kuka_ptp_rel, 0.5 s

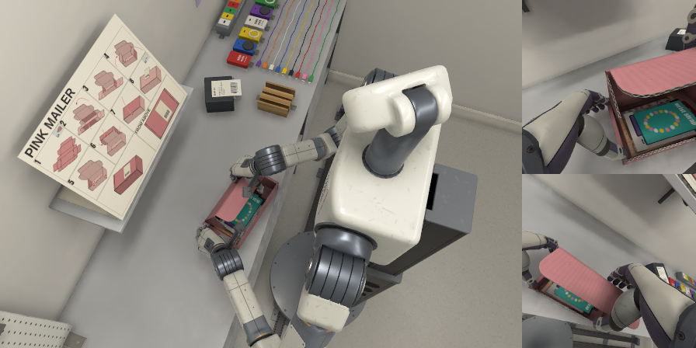R joints 6 10 -47 128 -11 -111 55, 351 -49 962, -19 4 -98, 96 -21 -19, 76, tips 15 2 124, 21 93 125, 4 93 125, -13 92 122, -27 93 108. L joints 1 40 -42 110 23 -40 49, 397 100 842, -9 -44 -89, -99 15 3, 88, tips 16 5 124, 22 -98 125, 4 -98 126, -13 -98 122, -28 -98 106. Torso joints 841. Base. Camera 164 412 2122, 13 -40 -91, -94 -33 1

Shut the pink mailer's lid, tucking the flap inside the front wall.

R: PTP_REL {A1 -2.26, A2 -0.54, A3 0.36, A4 -0.62, A5 1.61, A6 -0.60, A7 0.33}
R: GRIP(73.7)
L: GRIP(85.6)
L: SET_thumb({thumb_x 0.0, thumb_y -1.0, thumb_z 0.0})
L: SET_index({index_x -0.7, index_y 1.3, index_z 0.0})
